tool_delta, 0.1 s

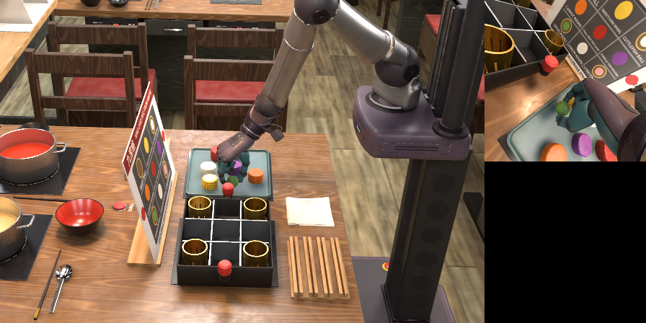R 3 1014 1502, 0 100 0, -91 0 -42, 17, tips 15 24 124, 15 70 125, 6 43 70, -10 40 62, -22 40 56. Base. Camera 1060, 2 54 84, 100 -3 0

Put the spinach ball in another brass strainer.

R523506449500500500485t500503500i500497500m500500500r500500500l500500500
